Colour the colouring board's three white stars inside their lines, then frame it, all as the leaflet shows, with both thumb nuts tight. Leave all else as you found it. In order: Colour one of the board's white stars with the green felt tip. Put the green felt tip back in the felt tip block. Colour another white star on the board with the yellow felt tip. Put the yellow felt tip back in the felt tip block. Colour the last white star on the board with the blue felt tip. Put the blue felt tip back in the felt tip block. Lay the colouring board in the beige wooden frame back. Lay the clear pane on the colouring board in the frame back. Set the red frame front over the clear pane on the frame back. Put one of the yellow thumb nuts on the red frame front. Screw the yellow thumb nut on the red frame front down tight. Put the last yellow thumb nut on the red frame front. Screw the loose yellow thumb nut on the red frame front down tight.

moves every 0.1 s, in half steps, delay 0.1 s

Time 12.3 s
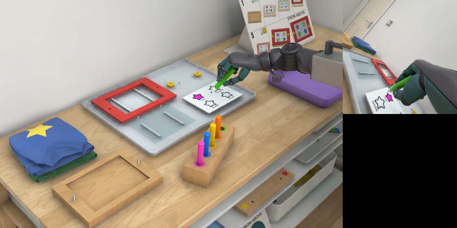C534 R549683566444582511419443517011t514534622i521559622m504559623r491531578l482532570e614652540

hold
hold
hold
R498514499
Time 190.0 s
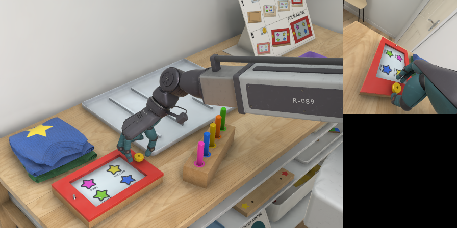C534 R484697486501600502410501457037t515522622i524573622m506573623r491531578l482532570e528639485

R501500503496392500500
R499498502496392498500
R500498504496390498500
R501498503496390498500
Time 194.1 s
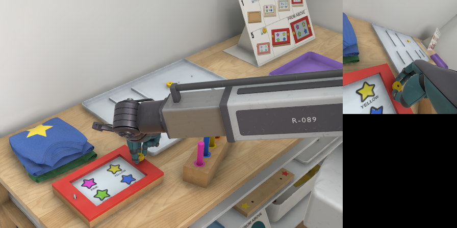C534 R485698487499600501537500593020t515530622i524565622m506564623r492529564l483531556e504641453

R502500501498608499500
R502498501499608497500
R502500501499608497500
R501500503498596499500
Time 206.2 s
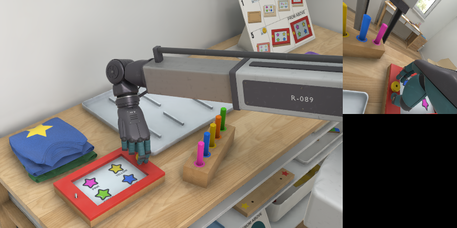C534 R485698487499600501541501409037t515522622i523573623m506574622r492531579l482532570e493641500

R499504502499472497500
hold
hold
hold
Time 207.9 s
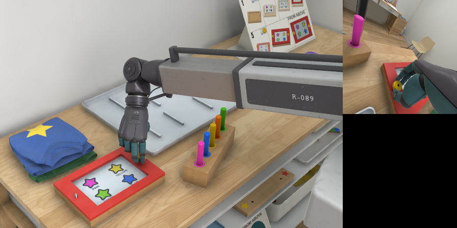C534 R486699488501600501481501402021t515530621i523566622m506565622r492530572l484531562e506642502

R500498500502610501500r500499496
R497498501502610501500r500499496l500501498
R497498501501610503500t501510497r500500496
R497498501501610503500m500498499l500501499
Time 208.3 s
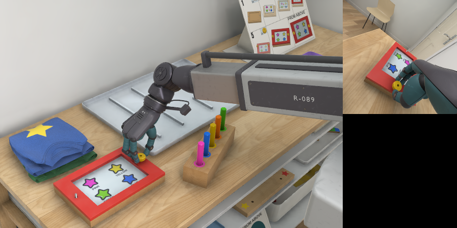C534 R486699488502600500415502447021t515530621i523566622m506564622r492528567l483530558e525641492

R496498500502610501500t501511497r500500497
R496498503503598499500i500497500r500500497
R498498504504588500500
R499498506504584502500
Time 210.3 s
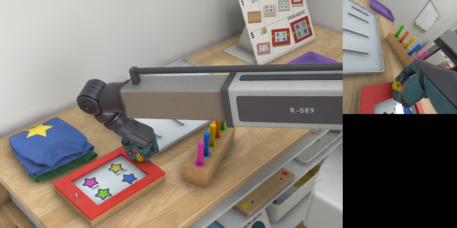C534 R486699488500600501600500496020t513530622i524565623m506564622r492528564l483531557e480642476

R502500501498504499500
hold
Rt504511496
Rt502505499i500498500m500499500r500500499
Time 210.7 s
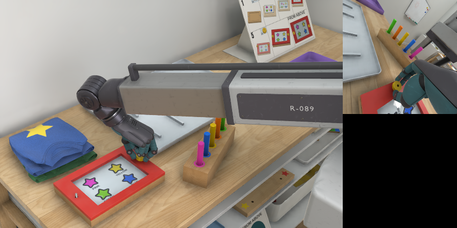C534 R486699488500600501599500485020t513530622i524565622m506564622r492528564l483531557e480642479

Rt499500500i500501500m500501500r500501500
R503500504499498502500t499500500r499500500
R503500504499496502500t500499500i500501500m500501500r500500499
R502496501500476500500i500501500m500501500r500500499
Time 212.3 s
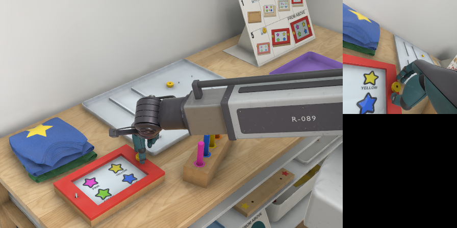C534 R486697488502600500473501596036t515522622i524573623m506573622r492531577l482532569e518639455

R499500502498408504500
R499500502498414504500
R499498502498416504500
R497498501498416504500
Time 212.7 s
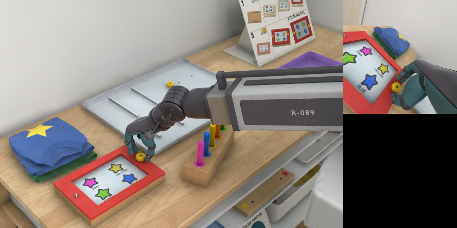C534 R485697488502600500417501556036t515522622i524573623m506573622r492531578l482532570e531638465

R497498501498410504500
R502500501496402503500
R504500502497398501500
R503500504497392501500
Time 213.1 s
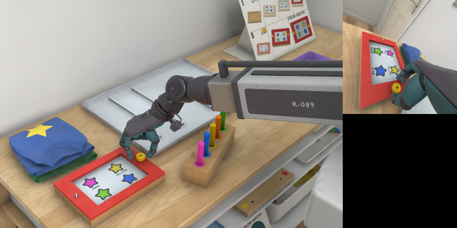C534 R485697488501600501400501492036t515522622i524573623m506573622r492531578l482532570e532639480

R500500504497390501500
R500500504496390500500
R500498504496392500500
R500498504496392498500
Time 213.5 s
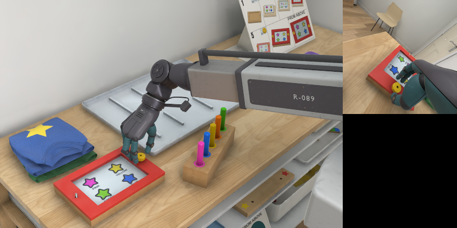C534 R486697488500600502437501422036t515522622i524573623m506573622r492531578l482532570e519640497

R499498502496392498500
R499498502496392498500
R499502502498396499500
R499508502499410497500
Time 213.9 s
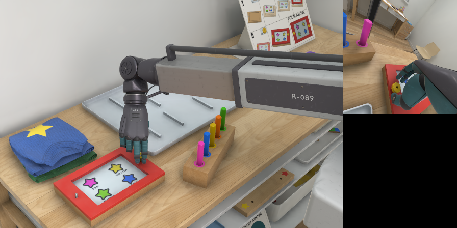C534 R486697488499600501513501401036t515522622i524573623m506573622r492531578l482532570e499641502

R499508502499434497500
R499504502498466499500
hold
hold
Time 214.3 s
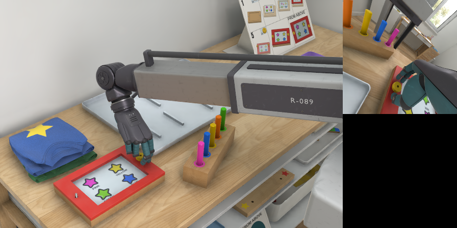C534 R486699488500600500558500419036t515522622i524573623m506573622r492531578l482532570e488642497

hold
hold
R501502503t500504500i500499501m500498501
Rt500507500i500495501m500495501
Rt500510500i500492500m500492500
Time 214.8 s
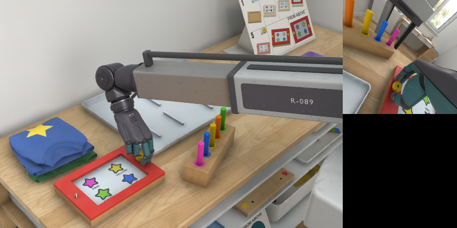C534 R486699488500600500559500419033t515524622i524573623m506572623r492531578l482532570e487642497

R501500503500502500500t500505500i500492500m500494500
Rt500499500i500493499m500494500
R502500501500506500500t501504498i500497499m500499499
R502498501500532500500t501511496i499495499m500497498r500499497l501500498
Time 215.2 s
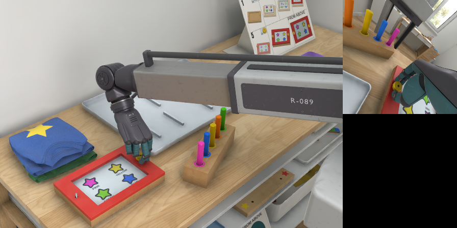C534 R486699488500600500557500418023t515527623i524565623m506565623r492531578l482532570e487643497

R499498502500560500500t502518494i499493498m500494497r500499496l501499496
R501498503500584500500t502519494i499492498m500493497r500499496l502499496
R502498501500600500500t503517494r500499496l502499496
R502498501500606500500t503516495r500499496l502500496
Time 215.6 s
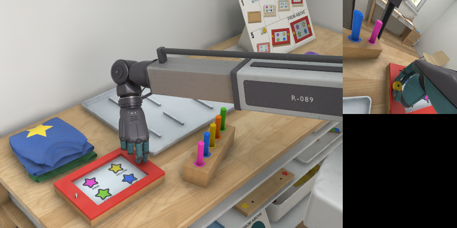C534 R486699488501600501511501401019t514530622i524564623m506564622r492530575l483531566e496642502

R502498501501608503500r500499496l501499496
R500498500501606503500r500499496l501499496
R500498500501606503500i498492498r500499496l500499496
R500498500502608501500t504517494r500499496
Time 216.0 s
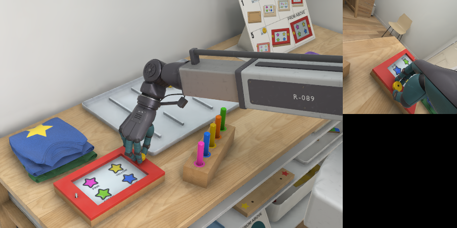C534 R486699488501600500436501423019t514530622i524564623m506564622r492529570l484530561e516642499

R497498501502608501500r500499496
R497498501502610501500
R496498500502608501500m500494498r500500497l500501499
R496498503502598501500
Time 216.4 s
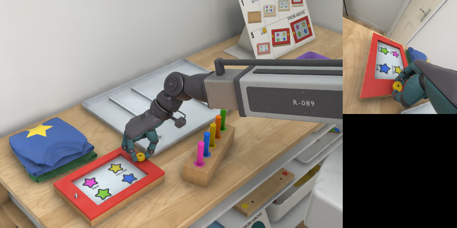C534 R486699488501600499400501494019t515530622i524564623m506564622r492528567l483530558e531640483

R498498504504588500500
R500498504504584500500r500501498
R500498504504584500500
R502498505503584499500
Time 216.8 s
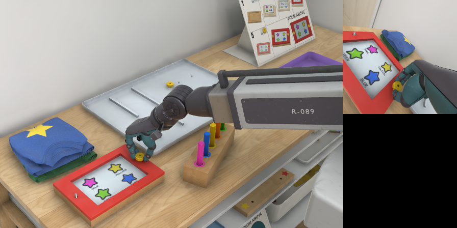C534 R485698488501600499418501557019t515530622i524564623m506564622r492528565l483531557e531640468

R503498504503592499500
R504498502504602500500
R502498501504606500500
R500500500503608499500
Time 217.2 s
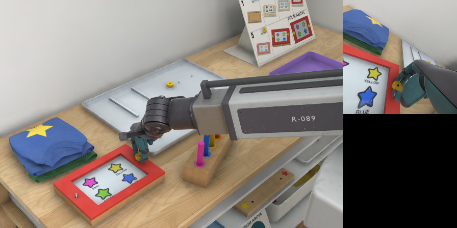C534 R486699488500600500474500597019t516530622i524565623m506564622r492529565l483531557e521640456

R500500500501610498500
R500498500500608500500
R500498500500608500500
R502500501499608497500
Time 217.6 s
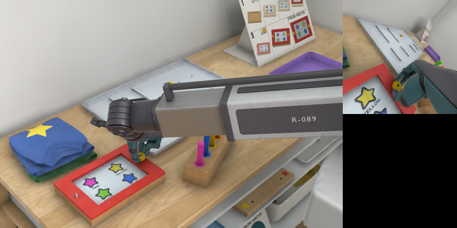C534 R486699488499600501552500585019t515530622i524564623m507564622r492529565l483531557e500641455

R501500503498598499500
R499500502498584499500
R499500502496566498500
R499500502496550498500
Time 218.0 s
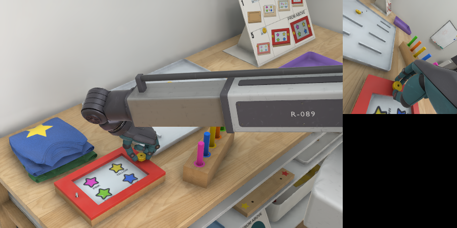C534 R486699488500600502594499533019t514531622i524564623m507565622r492529565l483531557e485642466

R499500502497540501500
R501500503499534502500
R502500501500532500500t505515495i498490498m499492497r499500498
R500500500498530499500
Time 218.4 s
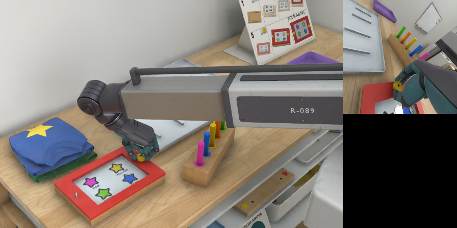C534 R486699488500600501600500504019t513531621i524564623m507565622r492529565l483531557e481643474

R499500502497524501500
R499500502499520502500
R499500502500512500500
Rt507515495l501500500
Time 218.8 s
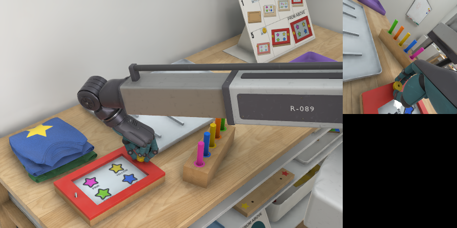C534 R486699488500600501599500486019t513531621i524564623m506565622r492529564l483531557e480643479

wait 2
Rt504509498i499495499m500495499r500500499
Rt500502500i500499500m500499500r500501500l500500501
R501500503500498500500t499500500i500501500m500501500r500500501l500500501
R501498503500494500500t500499500r499500500
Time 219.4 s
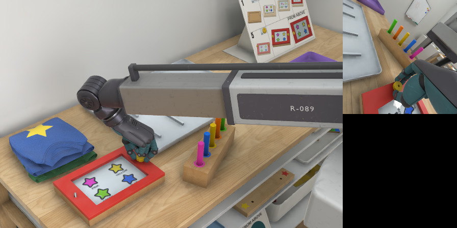C534 R486699488500600500599500486021t512530622i524564623m506566623r492529565l483531557e480643479

R502494501499474502500i500501500m500501500r500500499
R502488501499448502500t501499500i500502500m500501500r500500499
R501490503500426500500t501496499i500508500m500504499
R501496503500414500500t501493499i500509500m500507500r500500504l500501504
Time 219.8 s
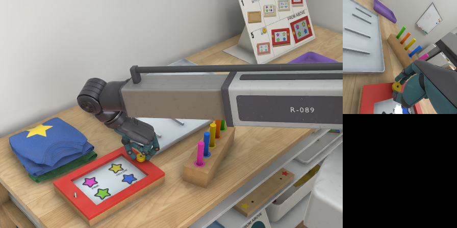C534 R486698488500600500599500514024t513528622i524566623m506567623r492529565l482531557e481641474

R502506501500416500500t502494500i499505499m500505500r500501507l500500508
R502510501500430500500r500501505l500500505
R501508503500458500500t501499501r500501503l500501508
Rr500501503l500501505
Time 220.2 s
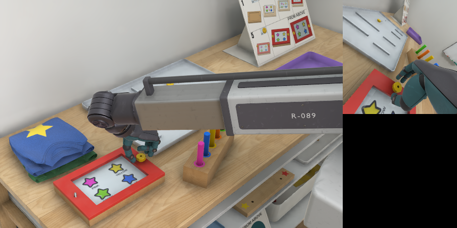C534 R486699488500600500576500565037t514521622i524573623m506573623r492530571l482531563e489642462

Rl500502504
Rr499501503l500501502
Rr499501503l500501502
hold
Rr500500502
Rl501500501
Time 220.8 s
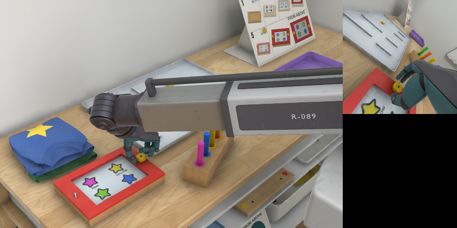C534 R486699488500600500575500566037t515522622i523573623m506573623r491531578l482533569e490642461

Rt500503499m500499500l501500502
R503502499t500506499i500497500m500496500
Rt500509500i500493500m500492500
R503502499t500509500i500491500m500490500l500500501
Rt500498500i500492500m500496500
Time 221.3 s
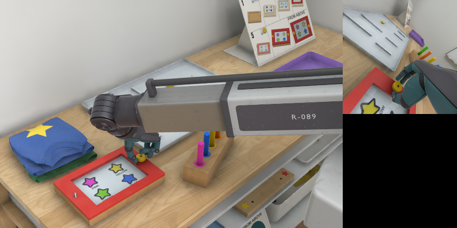C534 R486699488500600500575500566026t515527622i523568623m506567623r491531578l482532570e490642460

Ri500497500m500496500
Rt500506498i499500500m500498499
R499500502500498500500t501516496i499496499m500494498r500499496l501499497
R499500502500502500500t502520494i499494498m500493497l502499496
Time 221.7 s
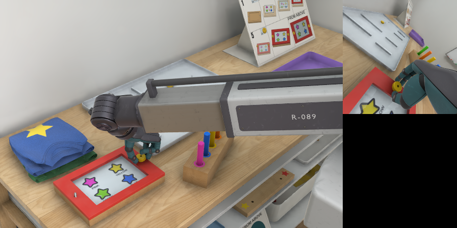C534 R486699488500600500575500566022t515527622i523565623m506563623r491531578l482532570e491642460

R501500503500524500500t502517495i499493498r500499496
R501500503500544500500t503518495i499491498m500491497r500499496l502499496
R501498503500552500500t504520493i499490497m500490496r500499496l501499496
R501498503500552500500t506522492i499489497m499489495r500499496l501499496
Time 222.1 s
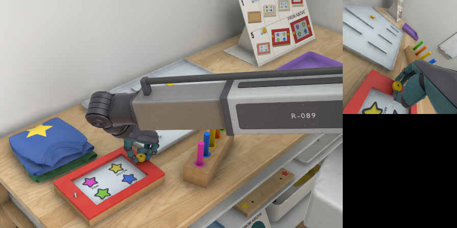C534 R486699487500600500587500549019t512530622i524564623m506563623r492530574l483531565e487642463

R501500503501548498500t506523491m499488494r500499496l501499496
R501498503501544498500t508523491r500499496l501500497
R501498503498538499500t509523491r500499496
R502498501498532499500t510523491m500487494r500499496l500501499
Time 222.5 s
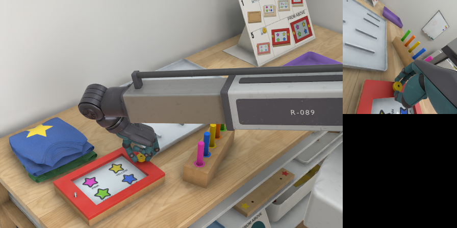C534 R486699488500600501599500517018t510530621i525562622m506563622r492528569l484530560e482643470

R502498501500520500500
Rt511523491m499486494r500500496l500501499
hold
Rt512523491l500500499
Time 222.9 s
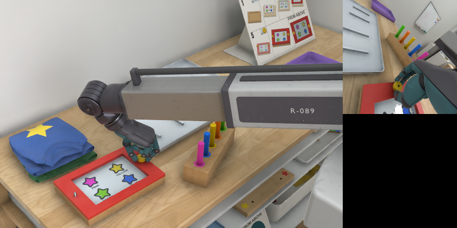C534 R486699487500600501600500505018t511531621i525563622m506564622r492528566l483531558e481643474

Rt509517494i498493498m499489496
Rt503506499i499498500m500496499r500500499
Rt499500500i500501500m501500500r500500501l500500501
Rt499499500m501500500
Ri500501500m500501500
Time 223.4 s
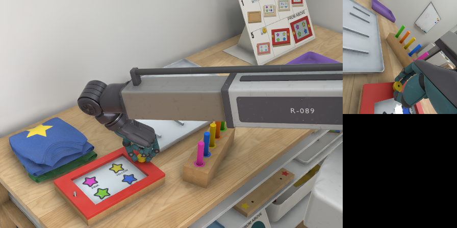C534 R486699487500600501600500505020t511529622i525564623m506565623r492528566l483531557e481643474

Rt500499500
Rt500498499i500503500m500503499
Rt502493499i500508500m500506499r500500503l500500503
Rt503494500i500508500m500506500r500502505l500501505
Rt504496500i499505500r500501505l500500507
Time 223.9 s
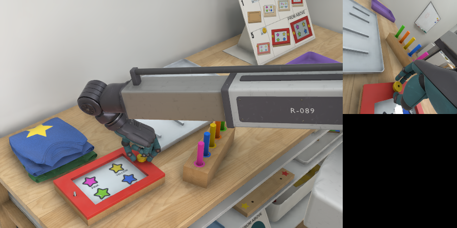C534 R486699487500600501600500505031t511524621i525570623m507570622r492528568l483531559e481643474

Rt503499501r499502507l500501508
Rr499502505l499501507
Rr500501503l499501505
Rr500501502
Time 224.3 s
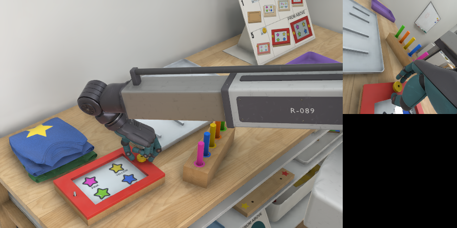C534 R486699487500600501600500505036t515522622i524573623m506573623r491531577l482532568e481643474

R499500502500498500500l500501502
hold
R501500503
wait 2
R500480500t500499500i500501500m500501500
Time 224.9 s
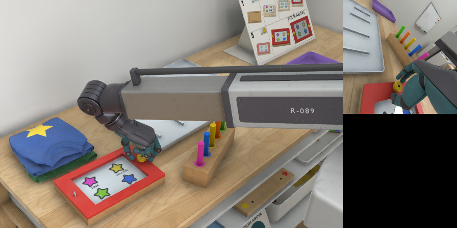C534 R486699488500600501600500506036t515522622i524573623m506573623r491531578l482532570e481643474

R501460503499500502500
R505448516500496504500m500501500
R509452534503492506500
R514472559508482511500
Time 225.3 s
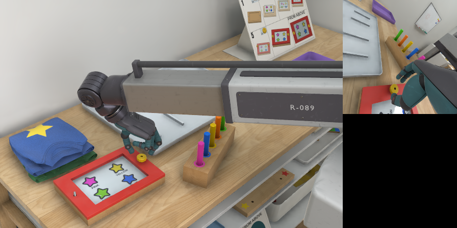C534 R486692489499600501600501507038t515521622i524574623m506574623r491531578l482532570e482636475

R519496580512474515500
R519506584513470514500
R518506582514466512500
R517506579516464508500
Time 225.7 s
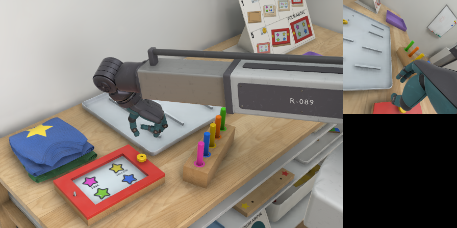C534 R489689504489599507597509524038t515521622i524574623m506574623r491531578l482532570e491632481

R516506576515464506500
R516506574516466504500
R514506573517464502500
R515506571514464498500
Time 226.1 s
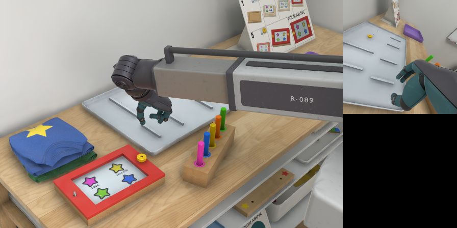C534 R492690520482597513586510550038t515521622i524574623m506574623r491531578l482532570e500634486

R514506568514464498500
R513508570513464496500
R513508570513464493500
R513506570513464493500
